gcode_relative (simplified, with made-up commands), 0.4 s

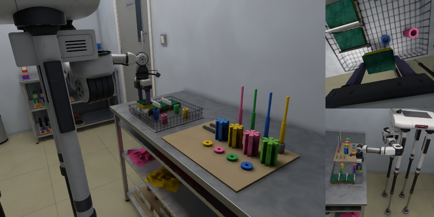R 557 296 116, 0 -1 -100, -1 -100 1, 80. Base. Camera 66 -739 471, 47 81 -33, 85 -52 -5

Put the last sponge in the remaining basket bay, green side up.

G91 G1 X-0.2 Y70.3 Z-4.1 A0.4 B0.0 C0.2 S79.5
